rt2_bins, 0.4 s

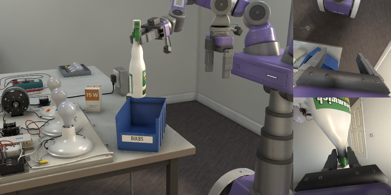R 647 -37 366, 87 43 -22, -44 90 0, 32. L 414 115 260, 0 0 -100, 0 100 0, 94. Camera 1054 1058 518, -35 -89 -30, -93 37 -1

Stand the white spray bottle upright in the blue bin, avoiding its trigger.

0 121 143 120 128 128 125 254 128 128 128 128 128 128 0
